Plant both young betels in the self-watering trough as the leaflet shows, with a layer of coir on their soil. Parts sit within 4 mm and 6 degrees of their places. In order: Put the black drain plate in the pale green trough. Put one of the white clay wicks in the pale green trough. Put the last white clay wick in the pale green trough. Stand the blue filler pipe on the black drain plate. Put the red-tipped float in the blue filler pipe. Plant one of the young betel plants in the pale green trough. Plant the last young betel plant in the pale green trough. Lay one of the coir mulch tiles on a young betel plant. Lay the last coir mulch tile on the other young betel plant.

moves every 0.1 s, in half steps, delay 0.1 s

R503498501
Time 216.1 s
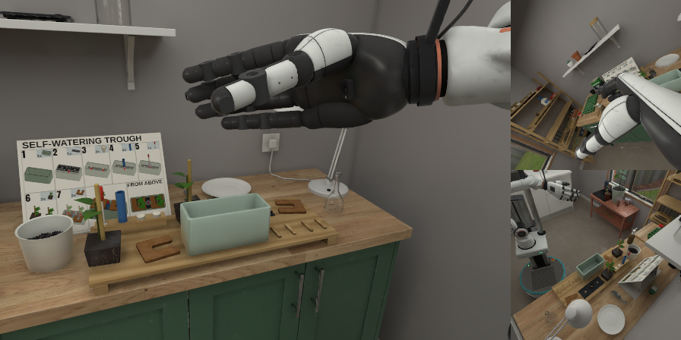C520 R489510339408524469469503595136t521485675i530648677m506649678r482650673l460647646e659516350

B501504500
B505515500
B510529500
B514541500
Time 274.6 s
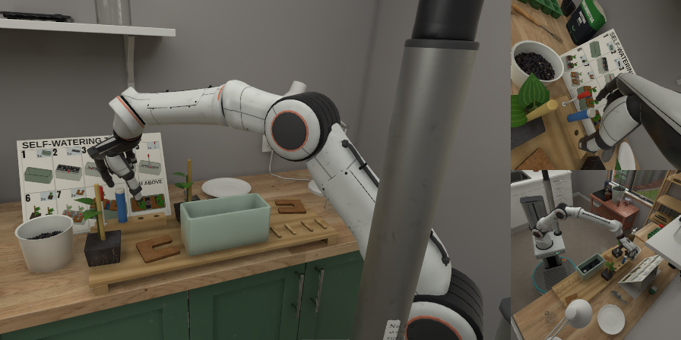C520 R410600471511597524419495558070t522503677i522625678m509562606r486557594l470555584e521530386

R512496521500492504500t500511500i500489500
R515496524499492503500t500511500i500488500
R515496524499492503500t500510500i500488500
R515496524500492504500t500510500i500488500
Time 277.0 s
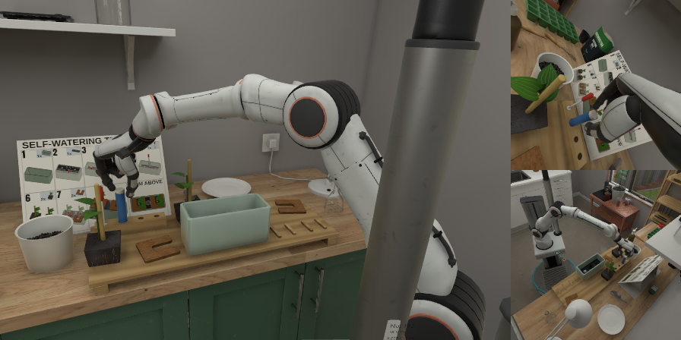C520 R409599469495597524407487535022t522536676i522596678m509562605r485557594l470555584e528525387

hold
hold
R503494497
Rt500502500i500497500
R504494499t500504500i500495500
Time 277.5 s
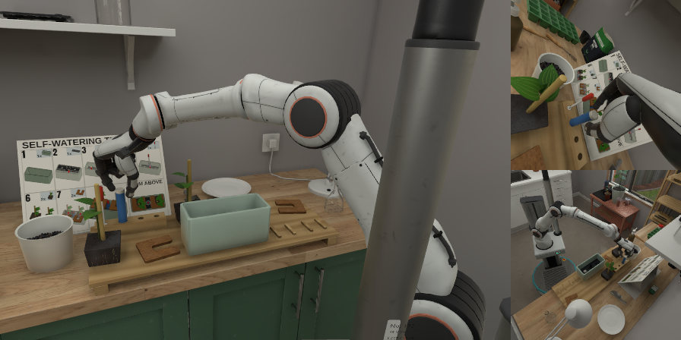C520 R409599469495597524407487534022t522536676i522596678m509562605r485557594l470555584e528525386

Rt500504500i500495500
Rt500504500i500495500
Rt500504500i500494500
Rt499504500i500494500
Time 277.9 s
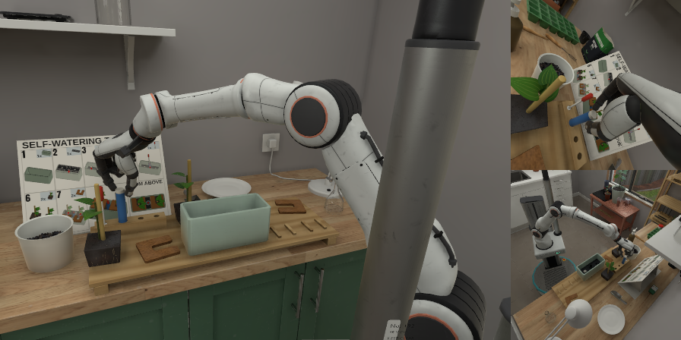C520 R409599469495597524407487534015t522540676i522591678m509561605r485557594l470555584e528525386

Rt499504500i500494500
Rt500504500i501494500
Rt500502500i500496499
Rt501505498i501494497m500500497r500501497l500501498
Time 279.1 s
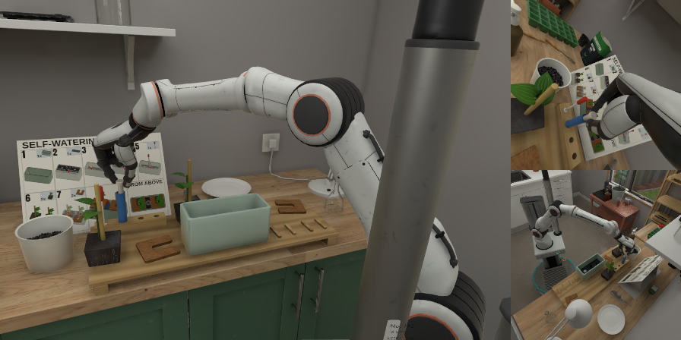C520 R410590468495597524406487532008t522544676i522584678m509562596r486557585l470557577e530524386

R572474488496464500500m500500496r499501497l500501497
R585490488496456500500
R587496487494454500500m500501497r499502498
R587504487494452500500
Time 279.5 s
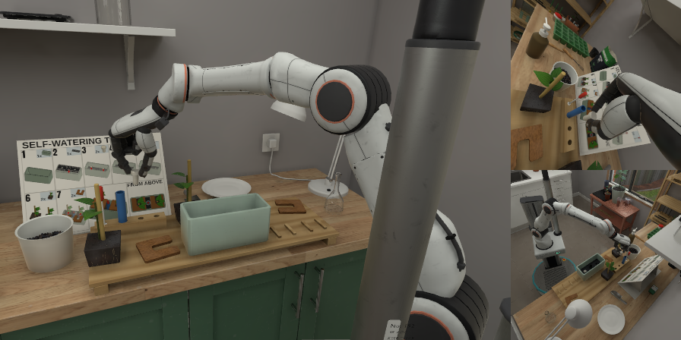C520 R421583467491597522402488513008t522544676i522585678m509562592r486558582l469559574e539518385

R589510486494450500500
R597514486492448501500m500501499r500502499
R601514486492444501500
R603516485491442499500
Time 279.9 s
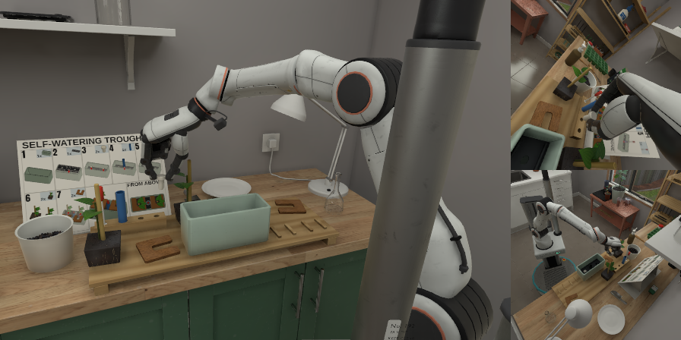C520 R442585463482597515405487472008t522544676i522585678m509563589r486560580l469559573e548516387

R599520485491444499500
R589520486490450497500
R572516488490458497500
R550512490492470496500
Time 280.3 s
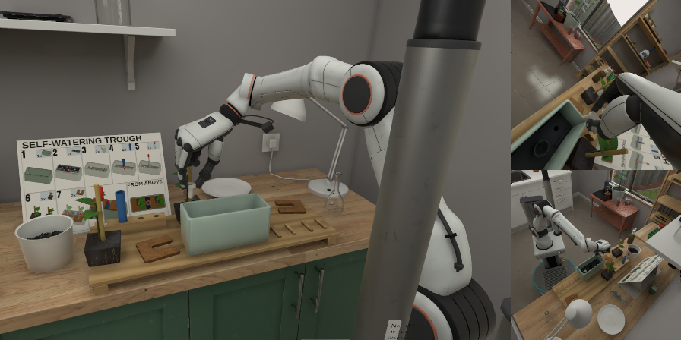C520 R463589459476597504424484437009t522544676i522585678m509564589r486561580l469559573e551518393

R531510493494482496500
R517504494496490495500
R508502497
hold
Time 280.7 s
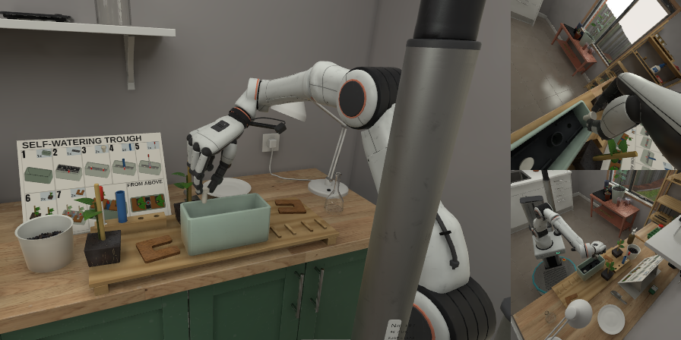C520 R470591458476597498435482426009t522544676i522585678m509564589r486561580l469559573e551520397

hold
hold
hold
hold
R503500497
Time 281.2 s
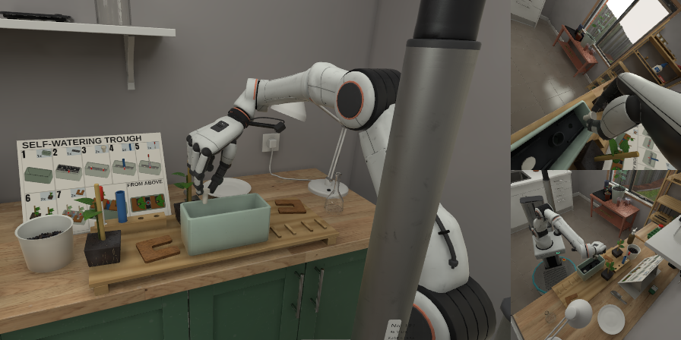C520 R470591458477597497435483426009t522544676i522585678m509564589r486561580l469559573e551520398

hold
hold
R501516497502500499500
R499538498
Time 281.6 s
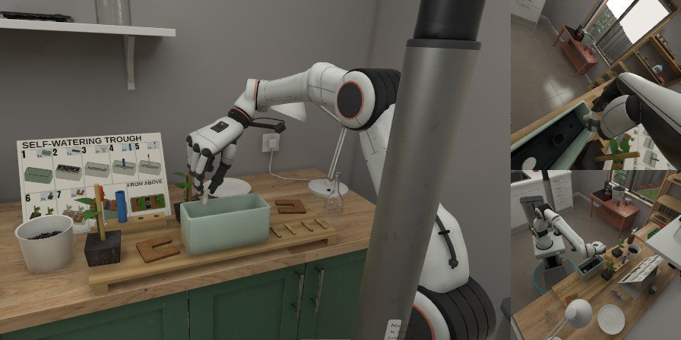C520 R470592458477597497435483426009t522544676i522585678m509564589r486561580l469559573e551520397

R499550498502500499500
R501548497
R503544497503500501500
R503544497
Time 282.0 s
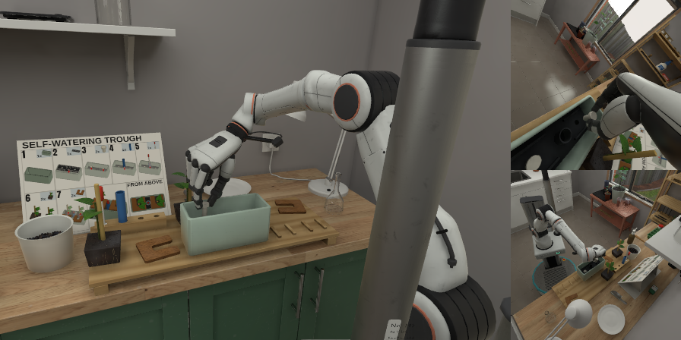C520 R470601458478598498435484426009t522544676i522585678m509564589r486561580l469559573e550521399

R503534497
R502520499
R502508499
hold
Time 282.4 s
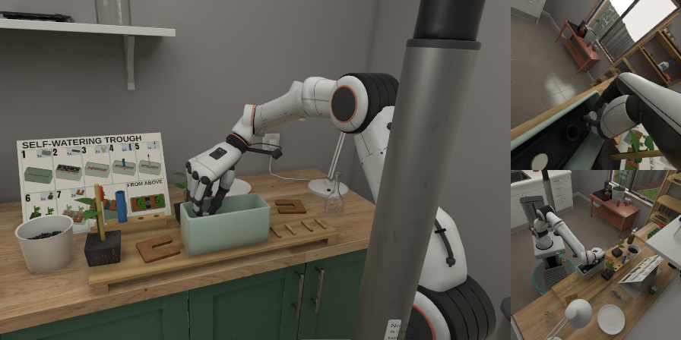C520 R470609458478598498435484425009t522544676i522585678m509564589r486561580l469559573e549522400

hold
R503498497
R504502499
R504504499
R504506499
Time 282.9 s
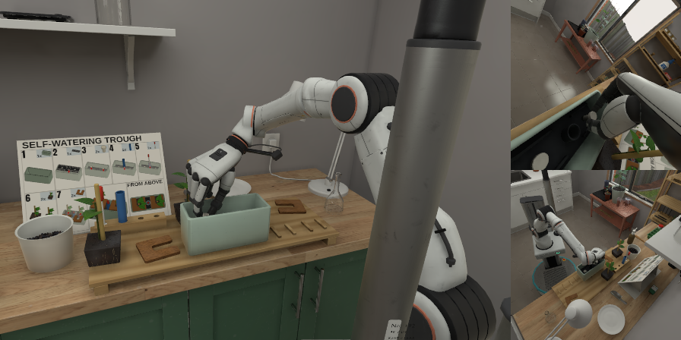C520 R470610458478598499435484425009t522544676i522585678m509564589r486561580l469559573e549522400

R501504497
R501504497
R501504497
R503504497
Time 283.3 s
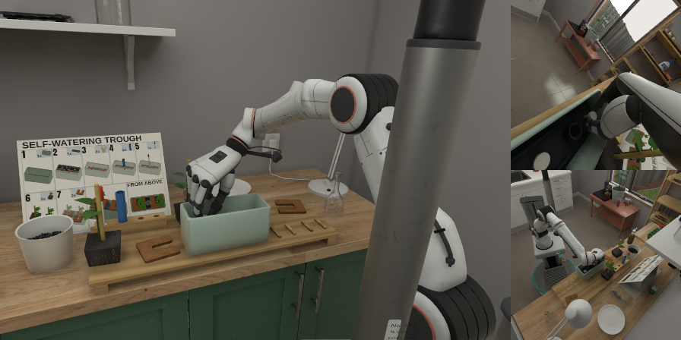C520 R470612458478598499435484425009t522544676i522585678m509564589r486561580l469559573e549523400

R503506497
R501506497
R501508497
R503508497
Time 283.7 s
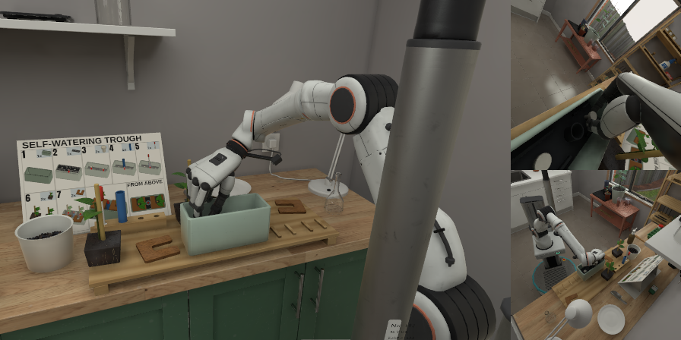C520 R470613458478597499435484425009t522544676i522585678m509564589r486561580l469559573e549523401

R503508497
R503508497
R503508497
hold
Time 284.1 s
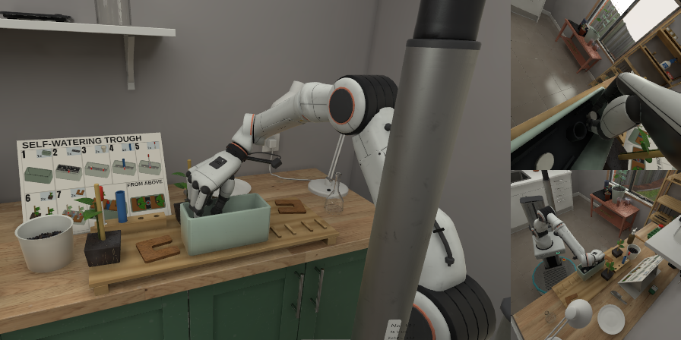C520 R470616457478597499435484425009t522544676i522585678m509564589r486561580l469559573e548523401

R501498497
hold
Rt499508498
R504498499
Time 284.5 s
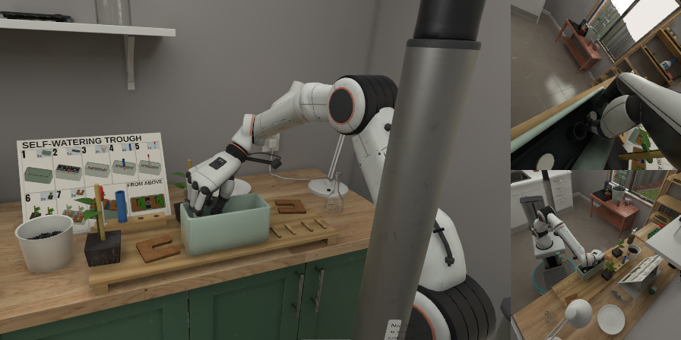C520 R470616457478598499435484425009t522544676i522585678m509564589r486561580l469559573e548523401

hold
hold
Rt501507498i501493498
Rt500503499i500497499
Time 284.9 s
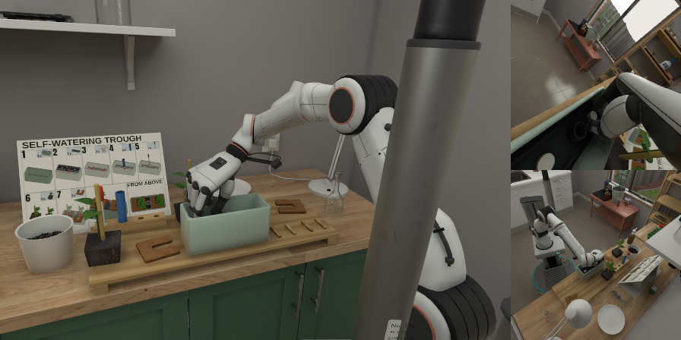C520 R470616457478598499435484425009t521545676i522585678m509564589r486561580l469559573e548523401

Rt500499500i500501500
Rt500499500i500501500
Rt500498500i500502500
Rt500497500i500502500
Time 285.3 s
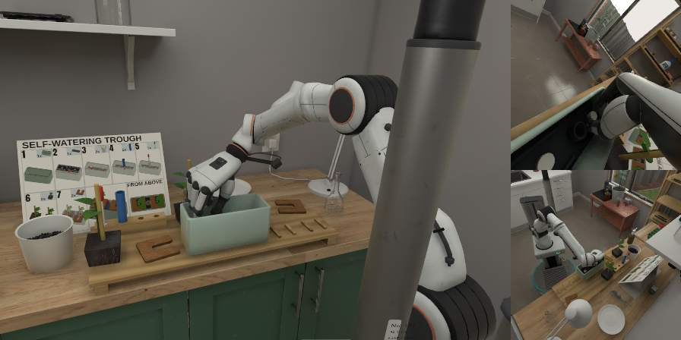C520 R470616457478598499435484425010t521543676i522587678m509564589r486561580l469559573e548523401

Rt500497500i499502500
Rt500497500
R501496497t500497500
R501474497t501496501i500502500
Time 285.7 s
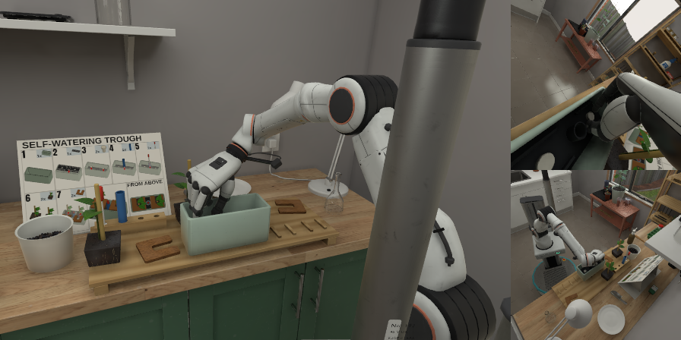C520 R470616457478598499435484425014t521541676i522589678m509564589r486561580l469559573e548523401

R502448499i500504500m500500503r500499502l500499502
R504428499t501495501i500508500m500499507l499499504
R503424497t500501500i500503500m500496508r501497508l500498504
R501438497t500497500i500506500m499499509r501498505l501498508
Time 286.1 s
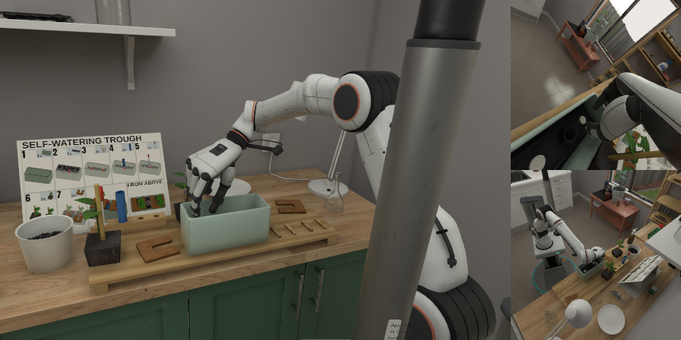C520 R470604457478597499435484425022t521536677i522595678m510563594r486560582l468558575e550521399

R501462497m499501506r500499504
R502482499m500501506r499500503l501499506
Rm500500503
Rm500500503r500500503
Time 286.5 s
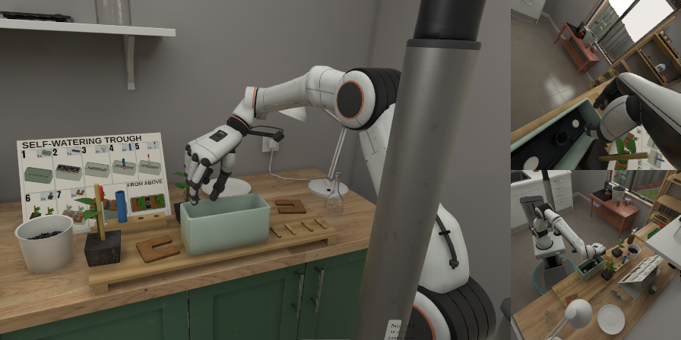C520 R470597457478597499435484425025t521534677i522600678m509562602r486558589l469556583e550520397

Rm500500503r500500503l501500501
R501498497500502500500r500500503
R497494497499510498500r500500503
R490490495499522496500r500499502
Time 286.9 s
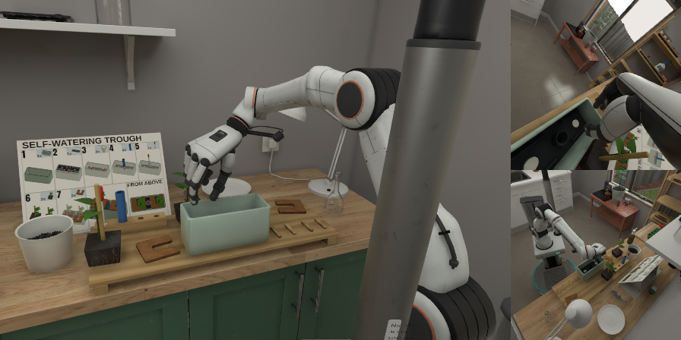C520 R470597457478598499434484426026t521534677i522600678m509562605r486558592l470555585e550520397

R482488496497534492500
R475484496495546491500
R471482496495550491500
R468482495493554492500
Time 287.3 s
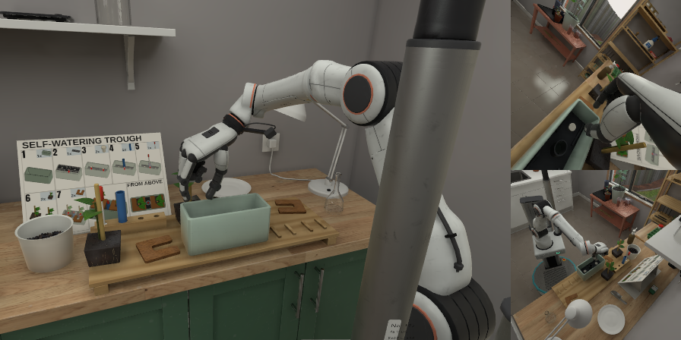C520 R465595457485599500415487449026t521534677i522600678m509562606r486557594l470555585e552517392

R469486497493554494500
R471488496494552496500
R471488496492554496500
R469488497490554497500
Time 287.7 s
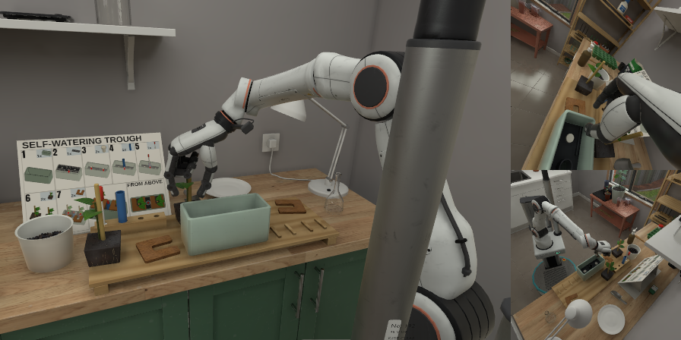C520 R458593457491600497401491488026t521534677i522600678m509562606r486557594l470555585e553513385

R469490497491554499500
R471492496491552499500
R471494496490554502500
R470496498491554503500
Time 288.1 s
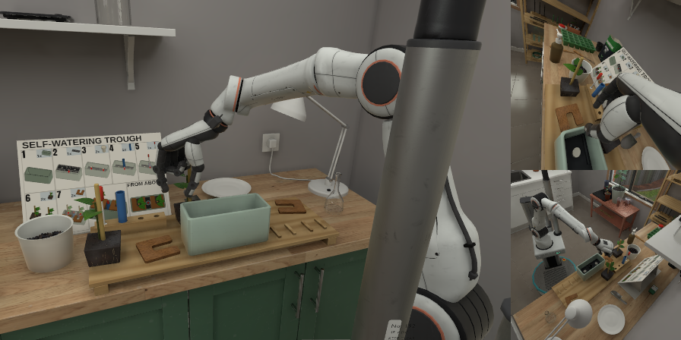C520 R451591456491599491404494529026t521534677i522600678m509562606r486557594l470555585e554511379

R471498496491552503500
R473500495491550503500
R473500495493548505500
R473500495494546507500
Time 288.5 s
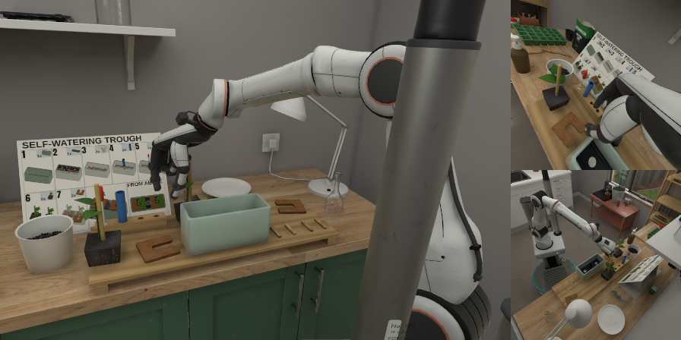C520 R444591456484598486423496564026t521534677i522600678m509562606r486557594l470555585e553510375

R475500494494544507500
R476500494494542507500
R476502494496542506500
R476502494496542506500
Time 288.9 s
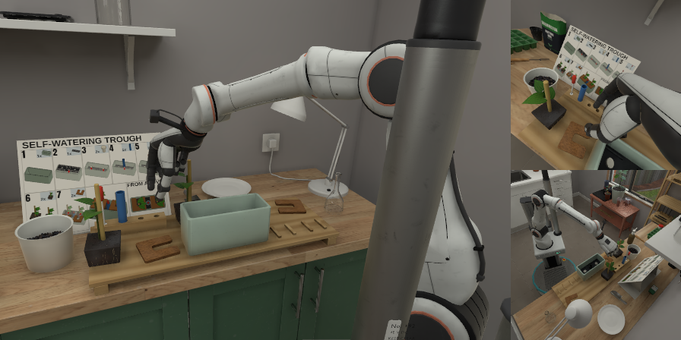C520 R438592455475596487448498586026t521534677i522600678m509562606r486557594l470555585e552509372

R477504496495542508500
R478504498495544510500
R478508498497544514500
R478510499499544515500
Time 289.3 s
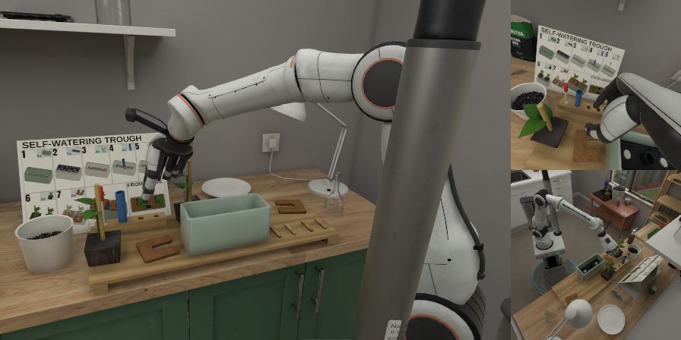C520 R432593455464593492479500598026t521534677i522600678m509562606r486557594l470555585e549510371

R479512501500546517500
R480514503501546519500
R481518507502546523500
R482520509505544524500
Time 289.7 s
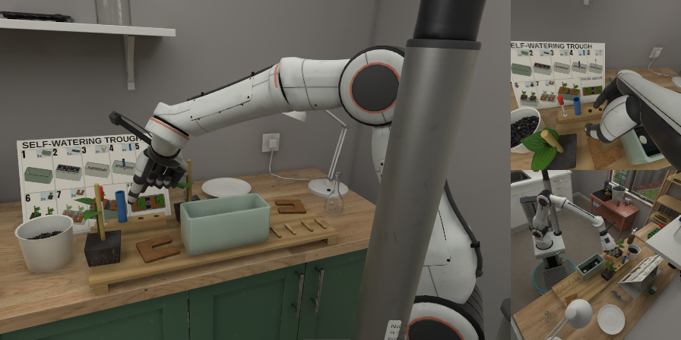C520 R426596456451587506514501599026t521534677i522600678m509562606r486557594l470555585e544511370

R482522509509546524500
R480522509512546526500
R475524513513544525500
R470524517514540520500
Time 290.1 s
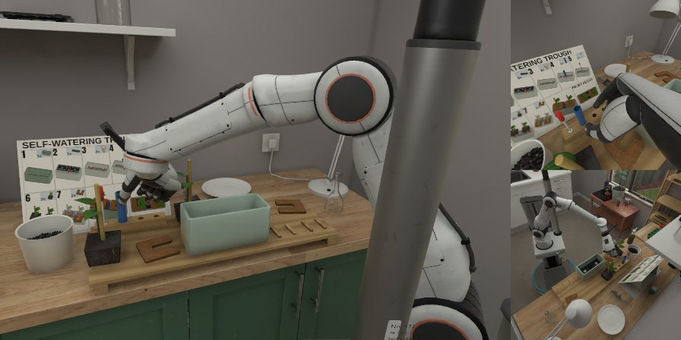C520 R421600460441575530546501589026t521534677i522600678m509562606r486557594l470555585e536515370

R464520524511526513500
R459514528507512506500
R469508526
R479504518500500500500
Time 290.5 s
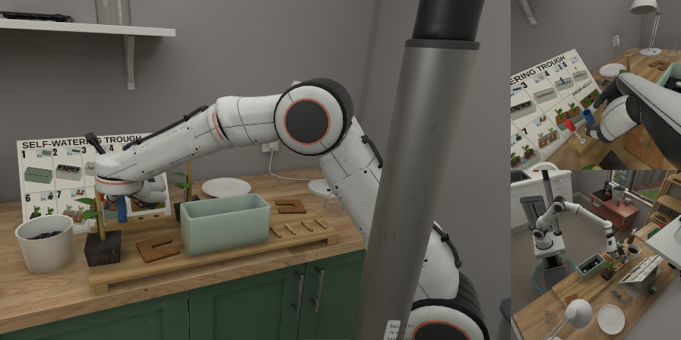C520 R414603466441568544560500580026t521534677i522600678m509562606r486557594l470555585e523524373

R490500508
R498498501
hold
hold
hold
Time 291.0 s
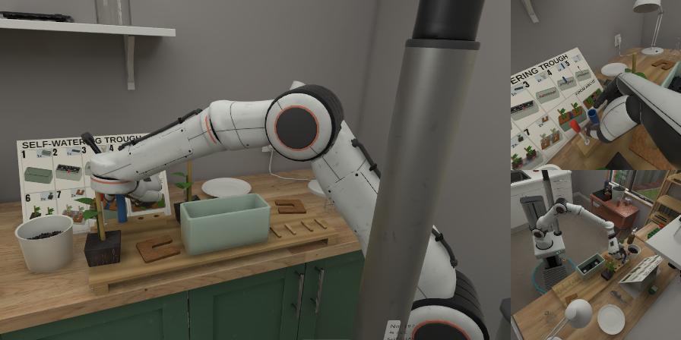C520 R410604468441568544560500580026t521534677i522600678m509562606r486557594l470555585e520526375

hold
hold
R503498501
hold
R502498499
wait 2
R503496497
R505494496t500504500i499496500
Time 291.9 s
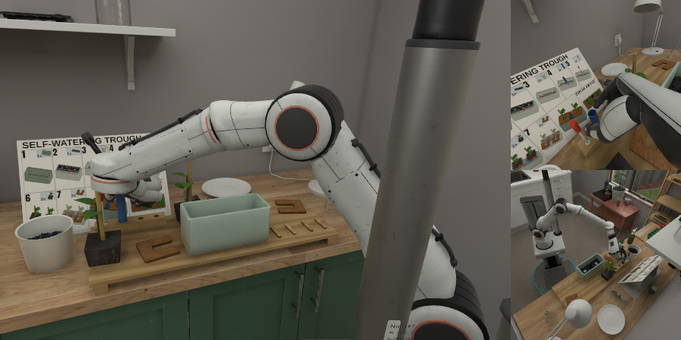C520 R410604469441568544560500580026t521534677i522600678m509562606r486557594l470555585e520526375

Rt500506500i499494500
Ri500494500
Rt500505500i500493500
Rt500505500i501493500
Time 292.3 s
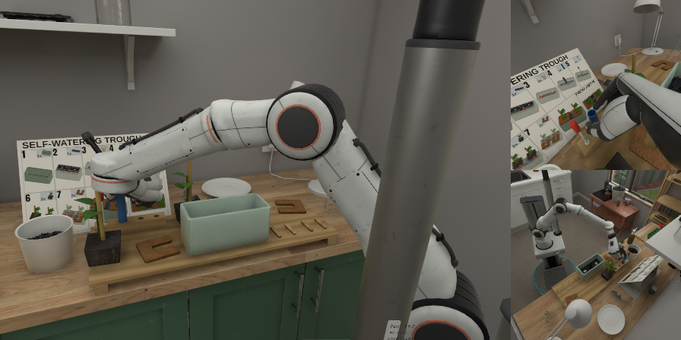C520 R411604468441568544560500580018t521539677i521595678m509562606r486557594l470555585e520526375

Rt500505500i501493500
Rt500505500i501493500
Rt499505500i500493500
Rt500503499i500495499m500500499
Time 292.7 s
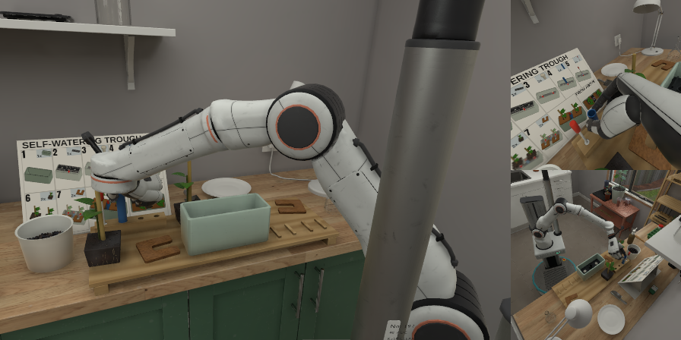C520 R411604468441568544560500580009t522544677i522587679m509562606r486557594l470555585e520526375

Rt501510497i502490496m500500496r500501497l500500497
Rt502517495i503484494m500499495r500500496l501500496
Rt502519494i503484494m500500495r500500496
Rt501519494i502483494m500500495r500500496l501501496
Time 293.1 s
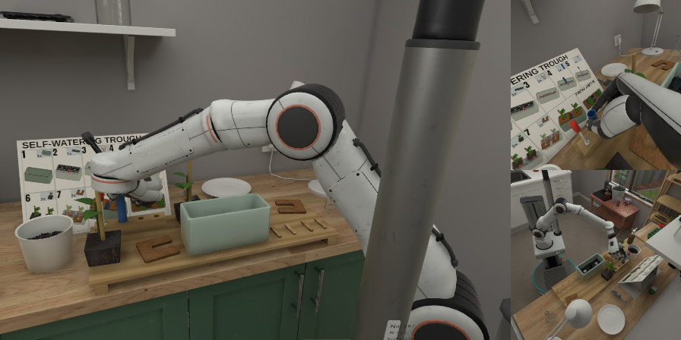C520 R411604468441568544560500580007t522545677i523584678m509562602r486557591l470556582e520526375

Rm500500495r500500496
R501494497m500500496r500500496l501501497
R501478497m500500496r500501496l500501497
R504456499m500500496r500501496l500501497
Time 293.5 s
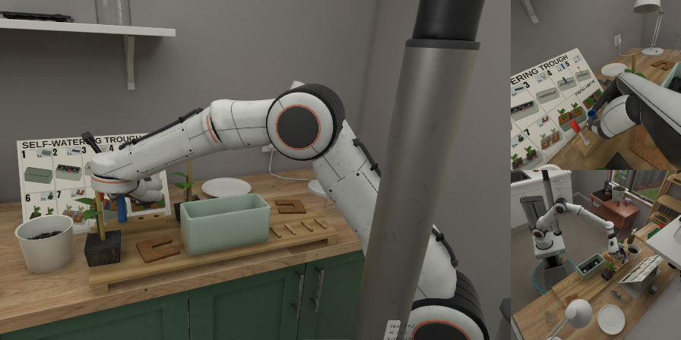C520 R410604468441568544560500580006t522546676i522585678m509562596r486557586l470557578e520526375

R506440500m500500496r499501496l500501497
R510432498500504500500m500501496r499501497l500501497
R531432493500512500500
R557434487500520500500m500502498r500502498l500501498
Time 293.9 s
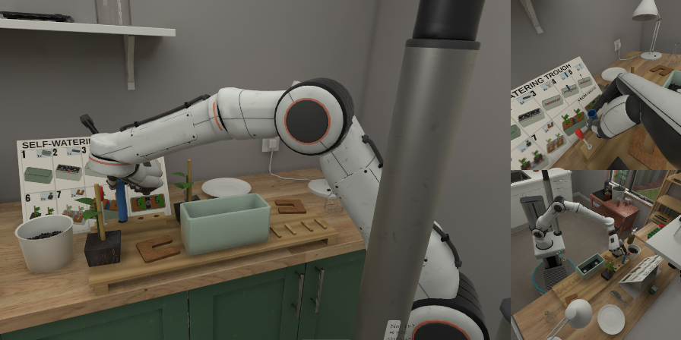C520 R412592468442568544561500579007t521546676i522585678m510562591r486558582l470558574e523523373

R577440484500526500500
R586446483500530500500
R590454484500532500500r499502499
R594462484500532500500
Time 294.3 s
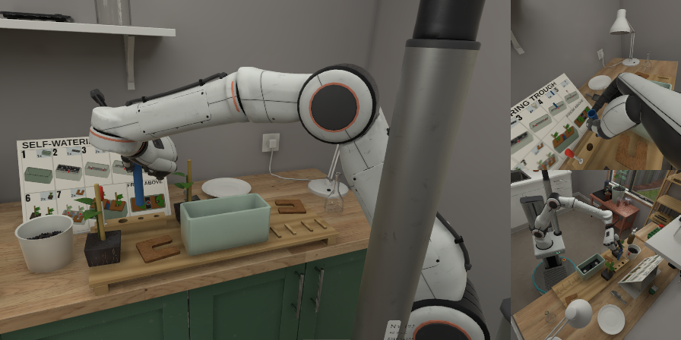C520 R425580466449568553572501569008t521546676i522585678m510564590r486560580l469559572e531517369

R596464484499532498500
R598466483499534498500
R599472485501534497500
R600478489501534497500
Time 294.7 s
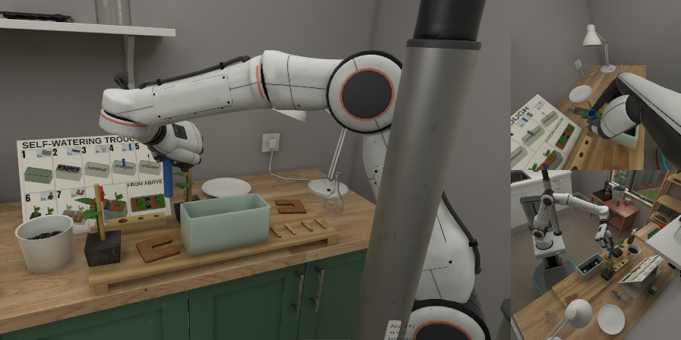C520 R448571462464568564588502548008t521546676i522585678m510564589r485561579l469559572e540512366

R602492494499532498500
R601508497499532498500
R601526501499530498500
R586540502499526498500
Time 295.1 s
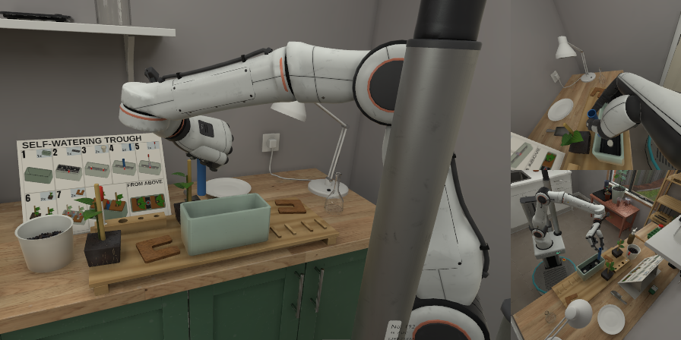C520 R468569461477568570595501530008t521546676i522585678m510564589r485561579l469559572e547509364

R558552502501518497500
R528560500501510497500
R511548500
R506528500
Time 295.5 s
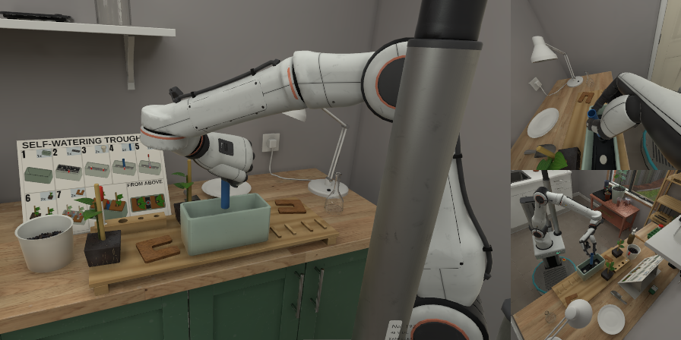C520 R484580461489568573599501515008t521546676i522585678m510564589r485561579l469559572e548509365

R504510499
hold
R502498499498500501500
hold
